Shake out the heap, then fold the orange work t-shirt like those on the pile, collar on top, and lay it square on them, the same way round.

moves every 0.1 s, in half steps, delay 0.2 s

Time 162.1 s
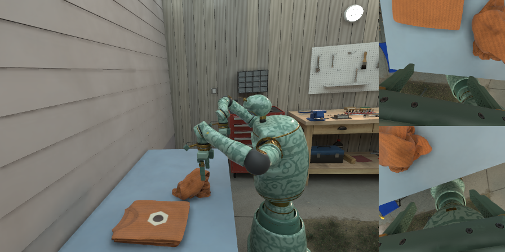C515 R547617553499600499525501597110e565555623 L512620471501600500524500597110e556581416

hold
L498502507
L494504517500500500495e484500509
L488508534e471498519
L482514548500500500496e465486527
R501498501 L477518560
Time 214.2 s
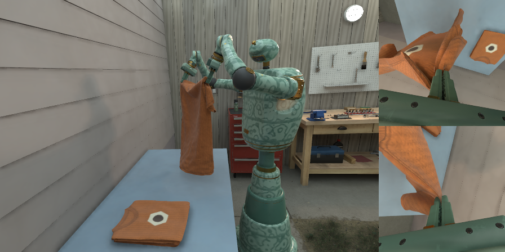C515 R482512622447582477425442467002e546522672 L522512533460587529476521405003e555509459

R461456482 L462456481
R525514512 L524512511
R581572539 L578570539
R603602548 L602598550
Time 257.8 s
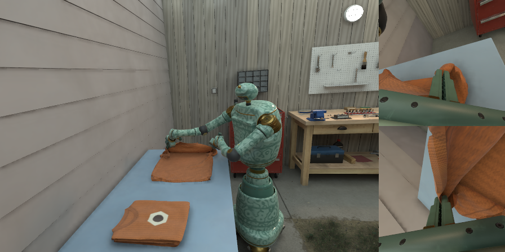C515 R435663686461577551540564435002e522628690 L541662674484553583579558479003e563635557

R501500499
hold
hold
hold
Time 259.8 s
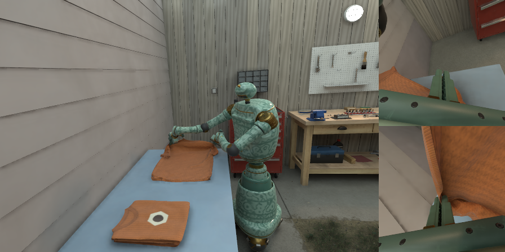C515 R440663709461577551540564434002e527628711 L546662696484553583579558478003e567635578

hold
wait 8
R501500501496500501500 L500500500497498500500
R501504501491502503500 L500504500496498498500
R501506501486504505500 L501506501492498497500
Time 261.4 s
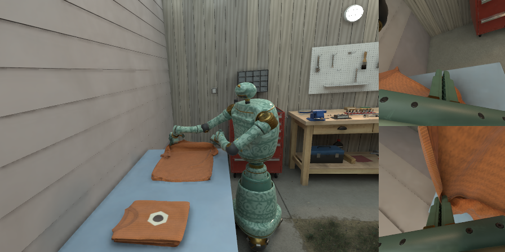C515 R441665709459581542535557426002e528629714 L546664696483559579580554476003e566634580

R503514503471506508500 L500514500483496494500
R503514500471506508500 L500514500485494495500
R501514501471506508500 L501514501485494495500
R501512501471506508500 L501512501485494495500
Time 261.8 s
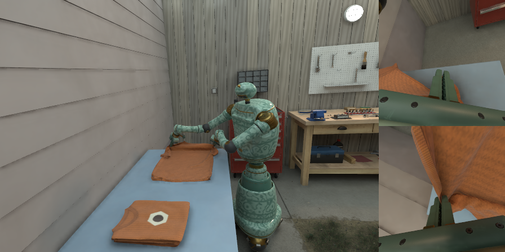C515 R441668709456586527529542414002e531631720 L546668697484569570584548473003e565631585

R501512501471506508500 L501512501483494494500
R501512501474506508500 L501514501483494494500
R503510500474504508500 L501514501485494495500
R501510501471504508500 L500512500485496495500
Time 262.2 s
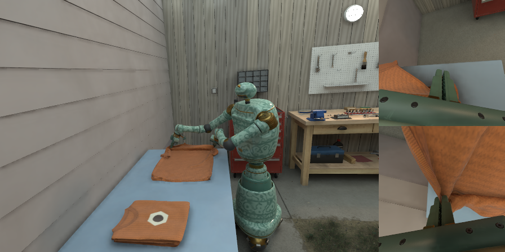C515 R441671709452587511522524406002e535634725 L546671697484578561587541471003e563629590

R501510501471506508500 L500512500485496495500
R501510501474506508500 L501512501485494495500
R500508500479504506500 L503510500487496495500
R500506500484504504500 L501506499492498497500
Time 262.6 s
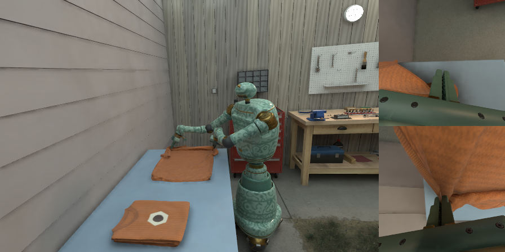C515 R441674710447585495517506402002e539636730 L546674697485585551589534470003e562626596

R503504500489502503500 L501504499494498497500
R500500500494502503500 L501502499496498498500
R500500500 L501500501
hold
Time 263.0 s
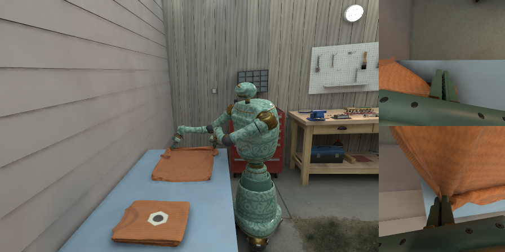C515 R441675710444582487515495401002e542638732 L546676697486588545590530469003e562624600

hold
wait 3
R500498500500500500534 L501500499500500500533
hold
hold
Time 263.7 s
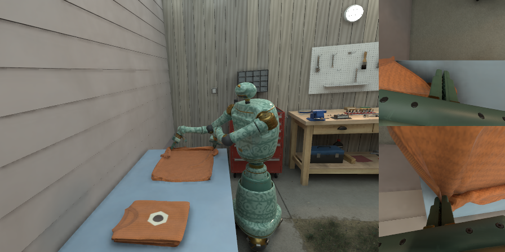C515 R441675710444582488515495401002e542638732 L546676698486588545590530469009e562624600

hold
hold
hold
hold
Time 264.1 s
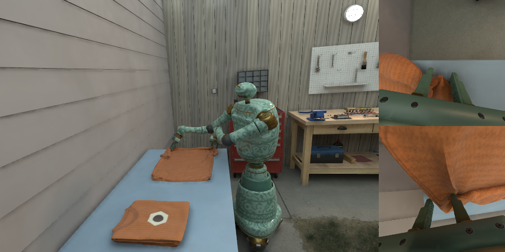C515 R441675710444582488515495401036e542638732 L546676697486588545590530469036e562624600

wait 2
R510486502 L504484496
R518470505 L507468490
R527454508e515500522 L512450483
R532440508499500499500 L511436476
R537432504497502497500 L502428468497496500500
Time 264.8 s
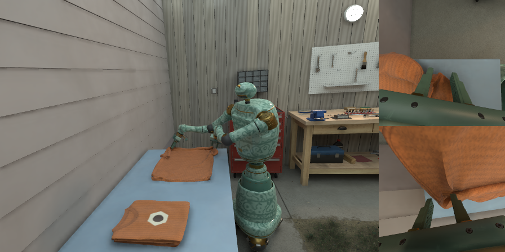C515 R444671711444582488515495401036e543638734 L547671696486588545590530469036e561622599

R534428501496506496503 L495426460496492501503
R530430494492514491500 L483428453491488503500
R522432488489520488503 L470432445487484504503
R519436485488522487500e475478491 L459436437484480504500
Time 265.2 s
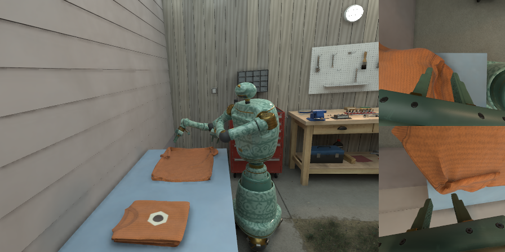C515 R451656711445583488511493401039e545635740 L547656688483589542591530472039e557614593

R516438482488522487500 L454438431484480504503
R515440478488522487500 L448440425484480504500
R515444478488522487505 L447444421486480505500
R515446478488522487500 L450446418486480505500
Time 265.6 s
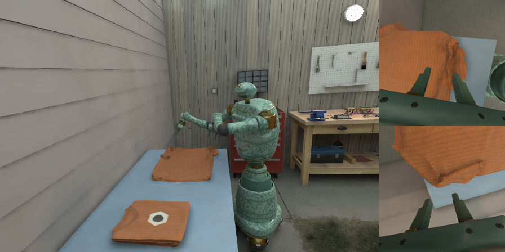C515 R455642708451586489493483402043e541630739 L538642674475592529593531482045e553599586

R516448476488522487500 L453448418484480504505
R518452475488522487500 L460452417484480504500
R521458475488522487500 L467456416487482504500e508454459
R523458475489524488500 L477458417490484501500e513464447
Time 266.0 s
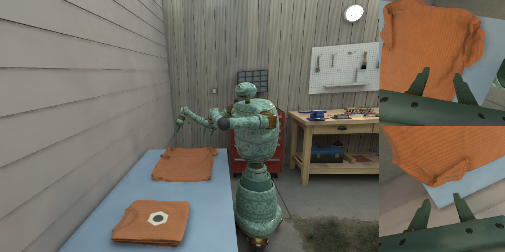C515 R458630702457589488475476406048e535623738 L527631656469594515594532493050e552585577

R525460474492526491503 L484460419494486497500e516470444
R528460474493526493500 L488460418497488497500
R530462474492526491500 L492462416497488497500
R530462474492526491500 L497462415497490497500
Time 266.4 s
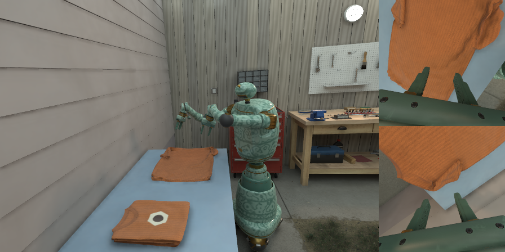C515 R463622697461592489456471415051e531615738 L522622638468595505595532502050e555577566

R535464473492526491500 L498462414497490497500
R538466473492526491500 L502464412497488497500
R538468470492526491500 L507466411497488497500
R538468470492528491500 L510468408497488497500e541488439
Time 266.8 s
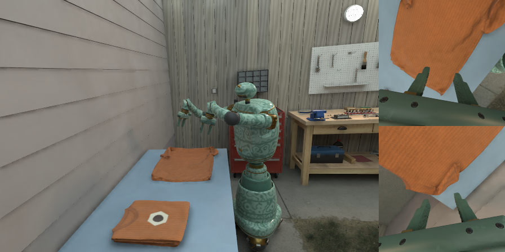C515 R470613691465593491439470427051e528605740 L521614619469595502595530509050e561571552

R540468470492528491500 L512470408499488496500
R543470467492526491500 L517472407499488496500
R545472466492526491500 L520472404497488497500
R545474466492526491500 L524474403497488497500
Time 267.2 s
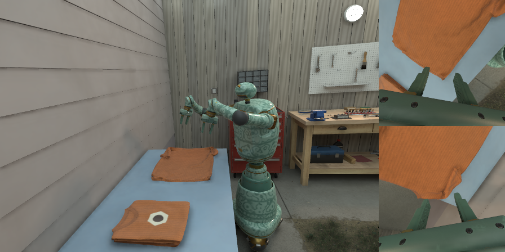C515 R478607684469595492424470443051e527595740 L523607598472596498594528517050e571568538

R545478466492526491500e499450496 L527476403497488497500
R543482467493524493500 L525482410497490497500
R538484473495520494500 L525486421497492497500
R529488478495514494500 L520488440497494497500
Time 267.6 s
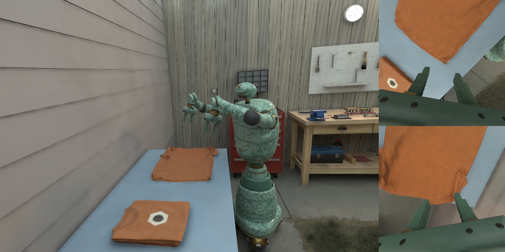C515 R488601676473596492412472461051e526584739 L528601577473596494593527525050e584566526

R522492485496510496500 L514492459499494499500
L508496479
hold
R500500500
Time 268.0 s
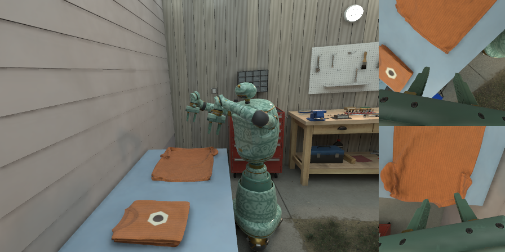C515 R494599671475597492408474471051e526579738 L532600565475597493592526529050e594566519

hold
hold
hold
R501498501 B500503496
B502510485
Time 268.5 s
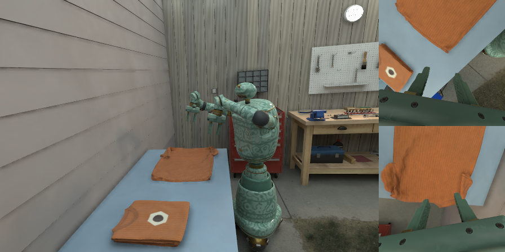C515 R494599671475597492408474471051e526579738 L532599565475597492592526529050e594566519

B504520469
B507531455
B509539444
B510544435
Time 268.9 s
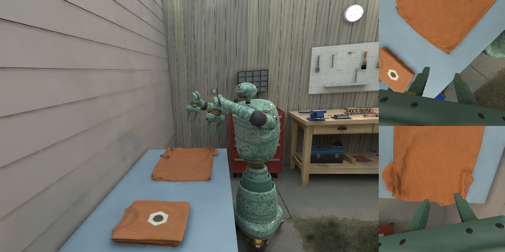C515 R496599675475597493406474477051e535579738 L527599566475597494594526523050e584566514

B511546431
B511545432
B510543436
B509538444
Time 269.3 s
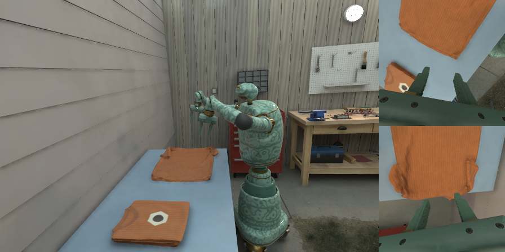C515 R504599680474597498404474493051e550579736 L516599567474597498596526506050e565566508

B507530456
B504520471
B501509486
hold
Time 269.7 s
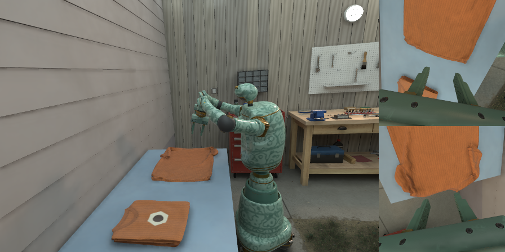C515 R512599684474597503404474511051e569579731 L503600571474597503596526489050e540566504

hold
hold
hold
hold
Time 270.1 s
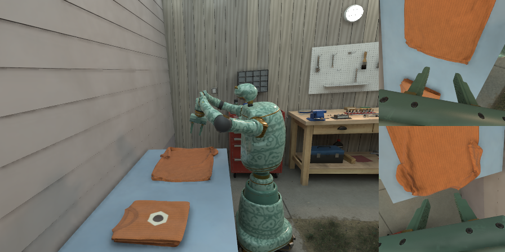C515 R513599685474597503404474512051e570579731 L503599572474597503596526487050e540566504

hold
R511508495500500497500 L507508496500500497500
R524520488499500496497 L514520489499500496497
R537534481499500493500 L522534482499500493500
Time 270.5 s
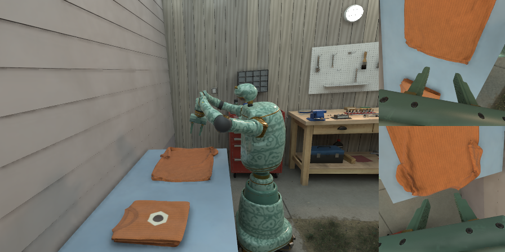C515 R513599685474597503404474512051e570579731 L503599572474597503596526488050e540566504

R547546477499500490500 L527546480499500490500
R555558473499500487500 L532558475499500487500
R560568471499500484500 L533568474498500486497
R559572472498500483500 L533572477498500486500
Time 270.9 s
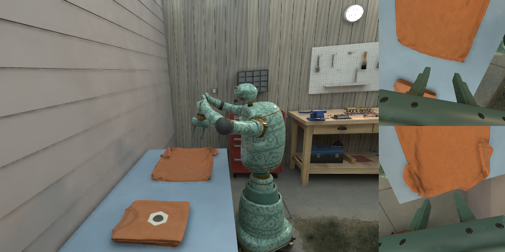C515 R520607681479598502403479513048e572581733 L507607569479598503597521487047e541570500

R553572475496500484497 L532572481499500484500
R549574479496500484500 L527574482499500484500
R546576481498500486500e501546499 L524576485498500486497
R540578484499500487500 L521578491497500489500
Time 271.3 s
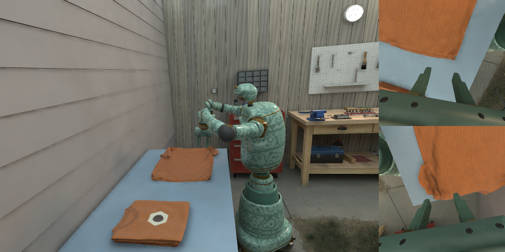C515 R532622675490599501401490513044e573586734 L514622564490599502599510487044e544578495

R534578487499498490500 L517578495497500491500
R530580488 L513582496
R527584491 L511584497500500497497
R521576494 L509576497
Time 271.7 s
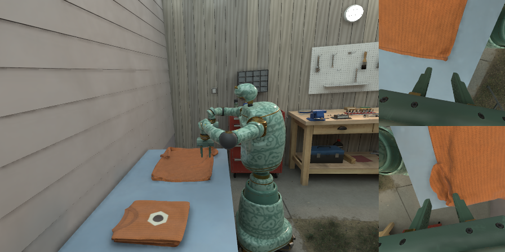C515 R541640671500600500401500513045e574597734 L519640561499600500599501487041e544587493

R516566496 L506568497
R510552496 L504552499
R507536496 L503536500
R504518499 L500516500
